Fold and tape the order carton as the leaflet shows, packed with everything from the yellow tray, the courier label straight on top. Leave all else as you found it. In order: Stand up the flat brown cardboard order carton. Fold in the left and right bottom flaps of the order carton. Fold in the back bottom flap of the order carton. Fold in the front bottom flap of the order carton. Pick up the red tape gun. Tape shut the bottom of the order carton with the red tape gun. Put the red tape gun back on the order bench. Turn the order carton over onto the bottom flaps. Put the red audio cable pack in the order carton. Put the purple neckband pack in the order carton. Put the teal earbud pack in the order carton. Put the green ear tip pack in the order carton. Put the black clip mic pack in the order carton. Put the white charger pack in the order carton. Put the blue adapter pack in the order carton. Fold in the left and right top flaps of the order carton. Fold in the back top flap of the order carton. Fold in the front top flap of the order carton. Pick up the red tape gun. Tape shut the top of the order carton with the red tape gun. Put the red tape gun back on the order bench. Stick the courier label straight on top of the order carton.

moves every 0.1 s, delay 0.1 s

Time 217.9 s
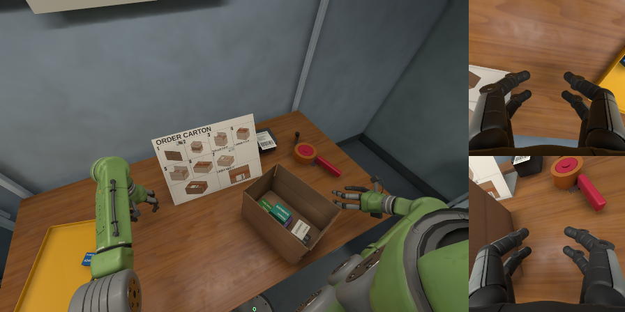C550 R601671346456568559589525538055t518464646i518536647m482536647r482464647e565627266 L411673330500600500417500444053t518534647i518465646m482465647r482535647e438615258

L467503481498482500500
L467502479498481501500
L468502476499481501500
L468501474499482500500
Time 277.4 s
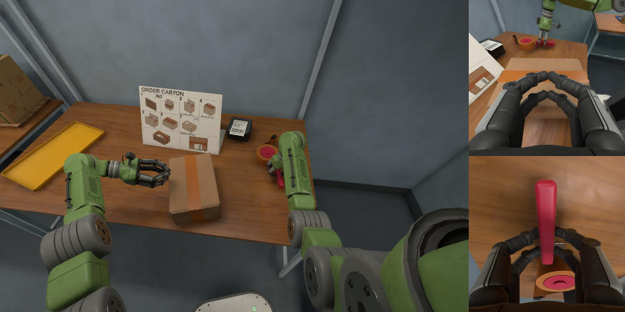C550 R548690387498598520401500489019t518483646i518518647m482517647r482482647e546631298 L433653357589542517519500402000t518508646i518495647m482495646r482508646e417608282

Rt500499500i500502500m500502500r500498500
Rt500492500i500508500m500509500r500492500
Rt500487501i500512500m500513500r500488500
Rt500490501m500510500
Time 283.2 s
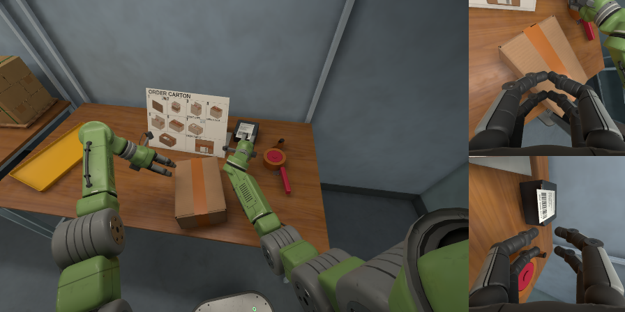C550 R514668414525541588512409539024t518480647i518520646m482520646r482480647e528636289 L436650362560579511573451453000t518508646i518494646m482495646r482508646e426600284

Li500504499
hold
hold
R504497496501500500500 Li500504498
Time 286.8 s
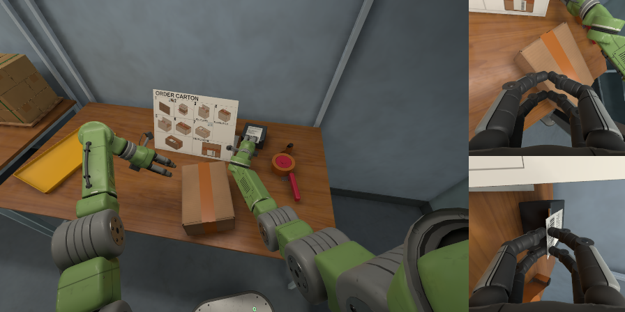C550 R518679424525540588512408538000t518493647i518509647m482510647r482493647e527631299 L437651361560579511573450453000t518508646i518495646m482495646r482508646e428600282

R501499500t500511494i500484492m500486493r500515492
Rt500521488i500470482m500472483r500529481
Rt500528481i500461471m500462472r500539470
Ri500462472m500463473r500537471
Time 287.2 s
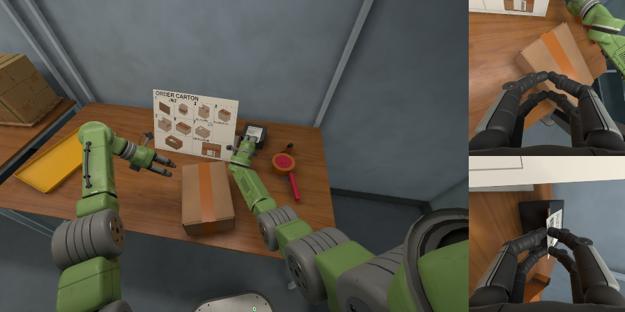C550 R518679424525540588512408538000t518495646i518507647m482508646r482495646e527630299 L437651361560579511573450453000t518508646i518495646m482495646r482508646e428600282

Ri500463473m500464474r500536473
Ri500463474
Lr500497499
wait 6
R499490494504500499500
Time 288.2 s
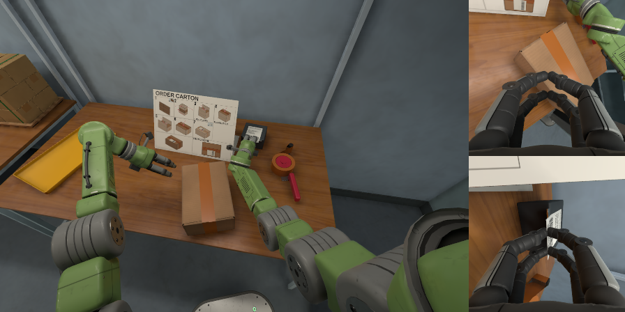C550 R518678424525540588512408538000t518496646i518506646m482507645r482496646e527630299 L437651361560579511573450453000t518508646i518495646m482495646r482508646e428600282

R498476491508500498500
R497462486503500499500
R497453485498500501500t500525484
R498468489497500501500 Lt500498499
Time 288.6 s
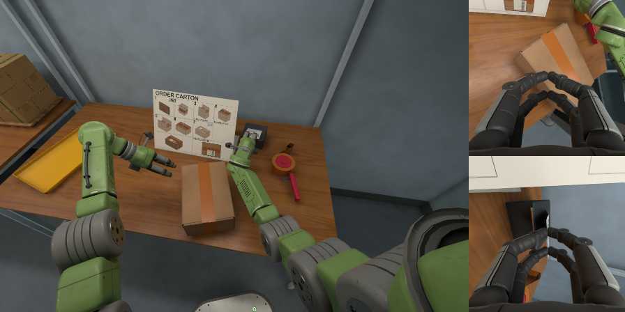C550 R518667420526535590511406533000t518497645i518506646m482507645r482497645e528634293 L437651361560579511573450453000t518508646i518495646m482495646r482508646e428600282

R499488496
hold
hold
hold
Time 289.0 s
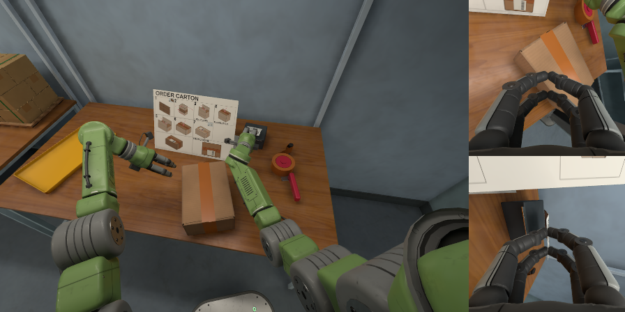C550 R517661419526537589511407535000t518497645i518506646m482507645r482497645e529634291 L437651361560579511573450454000t518508646i518495646m482495646r482508646e428600282

hold
hold
hold
R501499499
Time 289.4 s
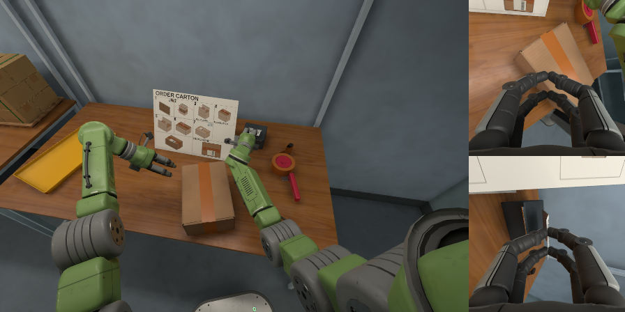C550 R517661419526537589511407535000t518497645i518506646m482507645r482497645e529634291 L437651361560579511573450453000t518508646i518495646m482495646r482508646e428600282

hold
hold
hold
R494494477501497499500 L509499500496495499500
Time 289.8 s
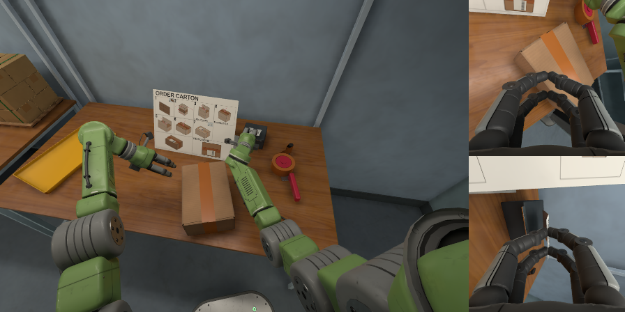C550 R517661419526537589511407535000t518497645i518506646m482507645r482497645e529634291 L437651361560579511573450453000t518508646i518495646m482495646r482508646e428600282

R487489456501494498500 L516499501492489499500e506506501
R485487448502493498500 L520498500490487499500
R485485449503494499500 L520498500490487498500
R484486450502494498500 L520499501490487498500
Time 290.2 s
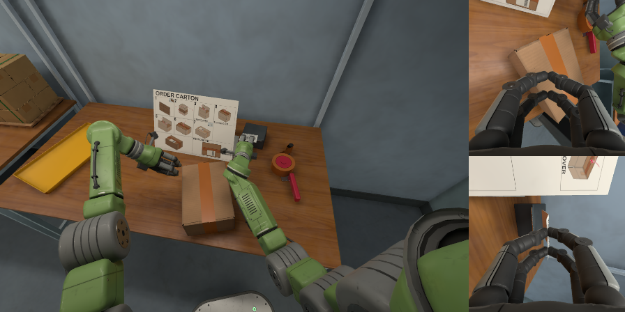C550 R511657402519535592506406534000t518497645i518506646m482507645r482497645e532640277 L444651362560579510578444471000t518508646i518495646m482495646r482508646e430602282

R482487451502493498500 L519499502490487498500
R481488451501493499500 L518500502490487498500e507503501
R481488451501493499500 L518499502491487498500e507507500
R481490450501493498500 L519499501491487498500
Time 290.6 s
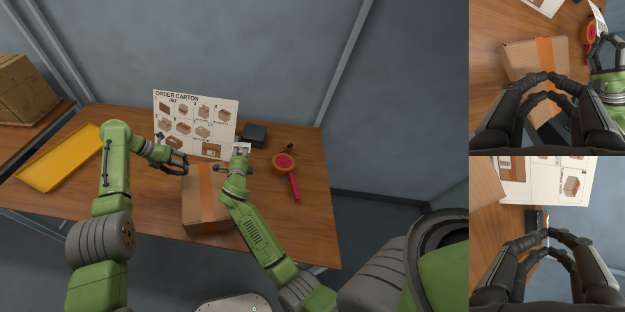C550 R503652381510533594501406533000t518497645i518506646m482507645r482497645e538643260 L451650363561579510580440496000t518508646i518495646m482495646r482508646e433601282

R480492450500494498500 L518499501491488499500
R478494451499494498500 L512499500494493499500m500504499
R475496453498493498500 L504499500
R469499457497493499500
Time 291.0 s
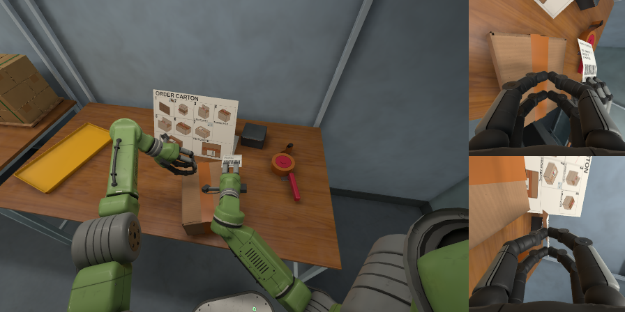C550 R492649358501534594494406534000t518497645i518506646m482507645r482497645e548643249 L457650364561579510578439513000t518508646i518495646m482495646r482508646e436601283

R463501461496493500500 Li500503498m500504498r500496498
R458502469495493501500
R453502477495493502500
R449502487495493503500 Li500503499
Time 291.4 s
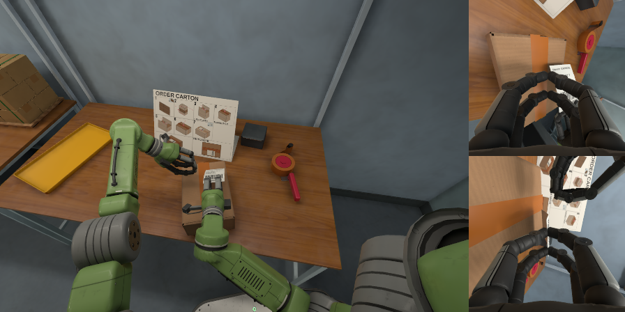C550 R477650345493539592492408539000t518497645i518506646m482507645r482497645e548642250 L457650364561579510578438513000t518508646i518495646m482495646r482508646e436601283

R451502494495493504500
R469500498
R489499499
hold
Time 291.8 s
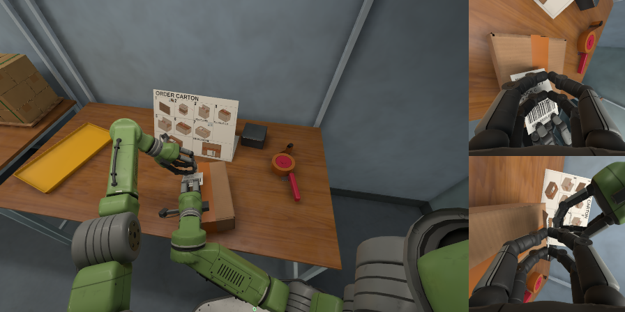C550 R461650343485543589492410542000t518497645i518506646m482507645r482497645e538642255 L457650364561579510578438513000t518508646i518494646m482495646r482508646e436601282

hold
Lt500498499m500503499r500497499
Li500504499
R501500500
R501501500 L500499499m500503498
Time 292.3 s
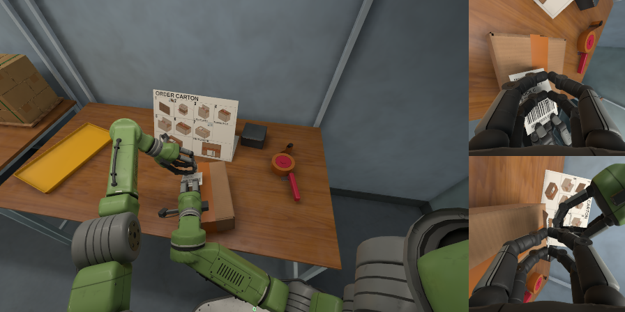C550 R460650343484543589493410543000t518497645i518506646m482507645r482497645e538642255 L457650364561579510578438513000t518508646i518495646m482495646r482508646e436601282

Li500504498
hold
hold
R499503499494501499500t501524484m500464473r500535474 L500502499
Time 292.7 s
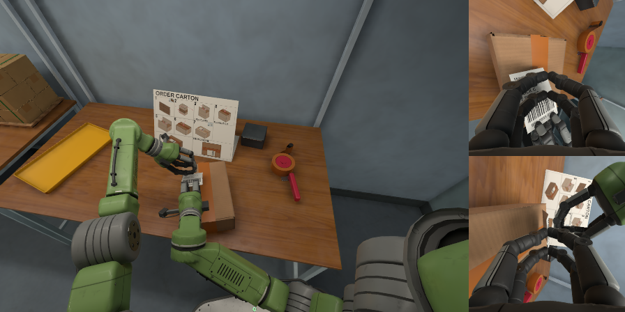C550 R461651343484543589493410543000t518497645i518506646m482507645r482497645e538642255 L457650364561579510578438513000t518508646i518495646m482495645r482508646e436601282

R498507498488501498500 L499505498
R499510497486501498500 L500508497
R500512497486500498500 L501510495
R501511498486500498500 L502512494
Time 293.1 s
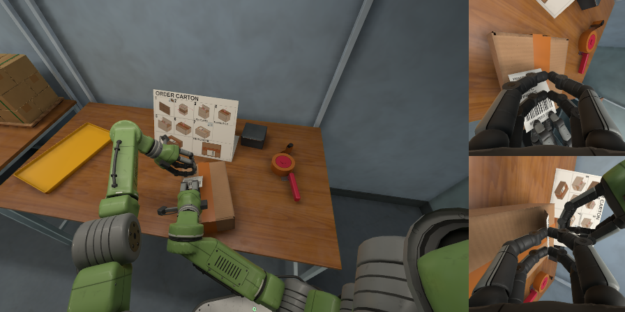C550 R460655342487558581491418557000t518496645i518506646m482506645r482497645e534641258 L457653363561579510578438513000t518508646i518495646m482495645r482508646e436603281

R501510498486500498500 L502513494
R501509499486500498500 L502515494m500504499
R500507501486500498500 L501516494r500496499
R500506502486500497500 L501516496
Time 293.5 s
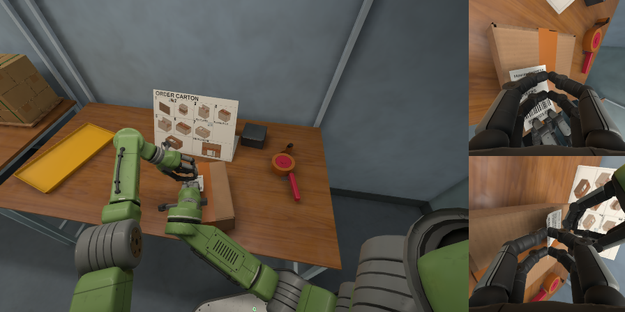C550 R460659342488571569489430571000t518497645i518506646m482506645r482497645e530639261 L457659362561579510578438513000t518508646i518495646m482495646r482508646e436606280

R500503502487500498500 L500516497
R500501500492500499500 L500516498
L501514499
R501500499 L501508499
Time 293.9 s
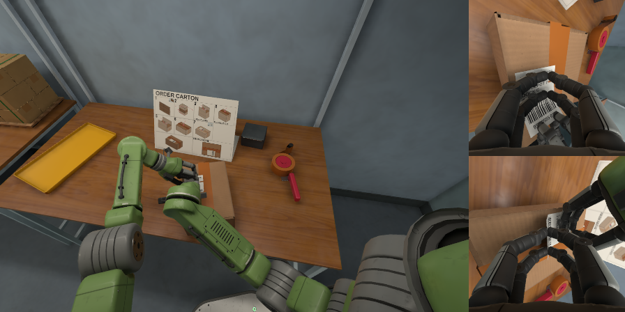C550 R460661342491582556487443581000t518497645i518506646m482506645r482497645e525637265 L457666360561579510578438513000t518508646i518495646m482495646r482508646e437609279

R501499499 Li500502499
Lm500501499
Lm500500499r500495497
Rt500519489i500471482m500471482r500528482 Lt500498498i500501499
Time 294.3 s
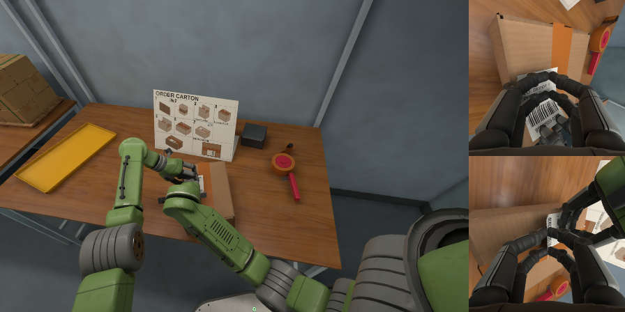C550 R460662342491583556487444582000t519497645i518506646m482506645r482497645e525637266 L457667361560579510578439513000t518509646i518497645m482498645r482510647e436609280

Rt500507497i500489495m500489495r500510495
Rt500499500i500501500m500501500r500499500 Li500500499m500499500r500495498
Rt500499500 Lt500497499
Rt500498500i500501500m500501500r500499500
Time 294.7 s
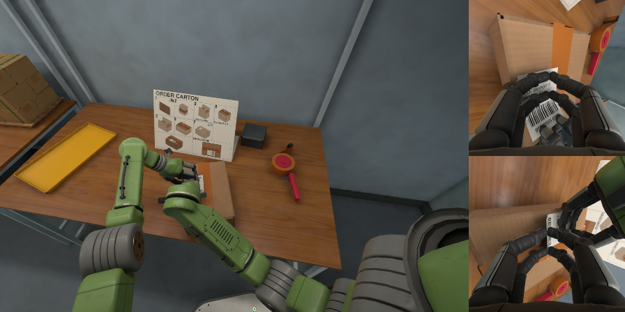C550 R460662342491583556487444582000t518495646i518507646m482507646r482495646e525637266 L457667361560579511578439513000t518510645i518497645m482499644r482511646e436609280

Rt500498500i500502500m500502500r500498500 Lr500495498
Rt500494500i500505500m500506500r500493500 Lt500498499m500498500
Rt500487500i500510500m500511500r500486500
Rt500486500m500508501r500485500 Li500499500r500496498
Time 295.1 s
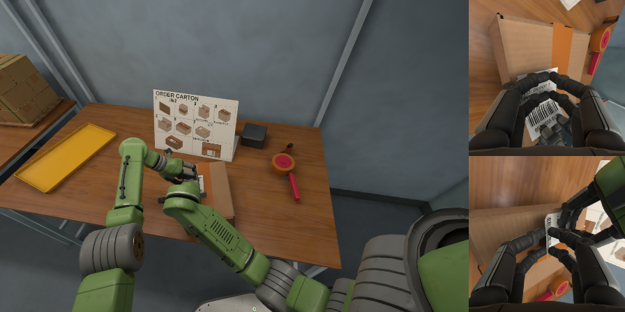C550 R460662342491583556487444582002t518491646i518510646m482510646r482492646e525637266 L457667361560579511578439513000t518510646i518497645m482499644r482511646e436609280

Rt500489499r500488499
Rt500493499r500492499 L502505498500500500500
Rt500497499m500501500
Rt500503499i500493498m500493497r500505498
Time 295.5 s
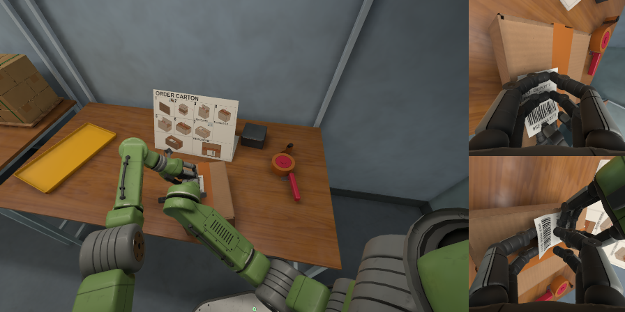C550 R460662343491582556487443581025t518477646i518518646m482518647r482478646e525637266 L457667361560579511578439513000t518510645i518497644m482499643r482511646e437609279

Rt500514496i500481493m500480492r500520494
Rt500524491i500470484m500469484r500533485 Lm500497501
Rt500522490i500472483m500472483r500531483
R501499499499500499500t500491505i500519507m500518506r500489505 Lt500498499
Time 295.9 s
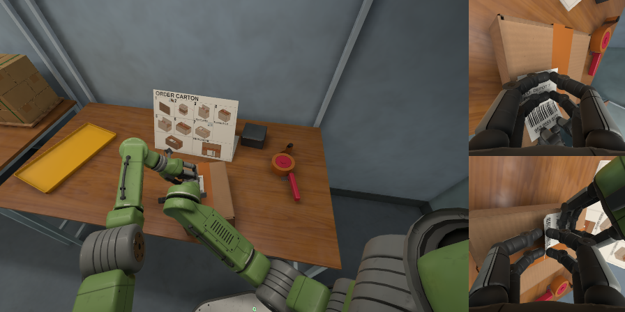C550 R460662342490582556487443581000t518490642i518502640m482503641r482491642e525637266 L457667361560580511578439513000t518510645i518497644m482499643r482511646e437609280

R501501499496500499500t500487506i500523508m500522507r500486506
R501504500493500499500t500486506i500525508m500524507r500484506
R501505501491500499500t500491503i500508502m500508502r500494502 Lr500496499
R501504499491500498500t500498501i500498500m500498500r500501500
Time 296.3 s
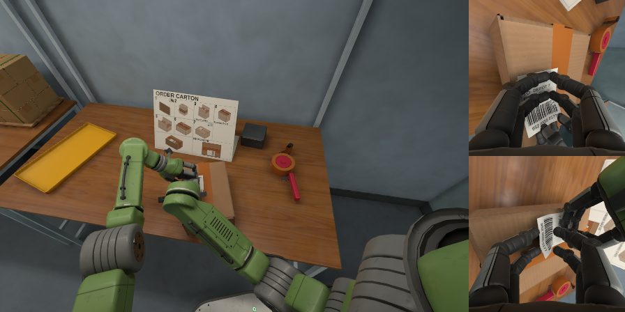C550 R460662342491585551486448584026t518479647i518522647m482521647r482480647e524636268 L457667362560579511578439513000t518510645i518497644m482498643r482511646e437609280

R501502495493500499500t500503499i500495499r500503499
R501500493496500499500
R502500490t500503499
R502499488e504504495
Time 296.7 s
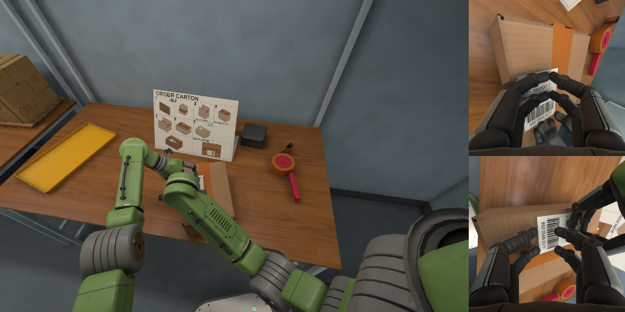C550 R460664340493590542485457589024t518479647i518520647m482520647r482480647e522634270 L457667361560579511578439513000t518510645i518497644m482498643r482511646e437609280

R503499485501500500500e507505492
R503499483501500501500e509505490
R503498489e506502494
Re502501498 Li500498500
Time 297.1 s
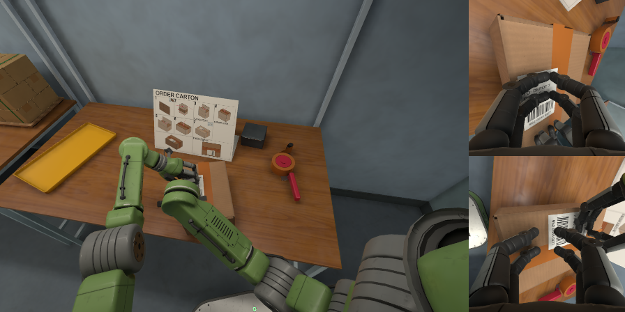C550 R461663334492590543485456589023t518480647i518520647m482520647r482481647e524635266 L457666361560579511578439513000t518510645i518497644m482498643r482511646e437609280

R500500500
hold
Li500498501m500497501
R501500500501500500500
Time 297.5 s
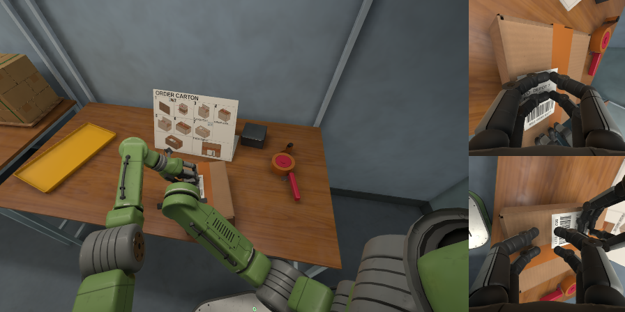C550 R461663333492590543486456589023t518480647i518519647m482520647r482481647e525635266 L457666361560579511578439513000t518510645i518497644m482498643r482511646e437609280

Lr500497498
hold
hold
hold
Lt500499499
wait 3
Lt500498500
hold
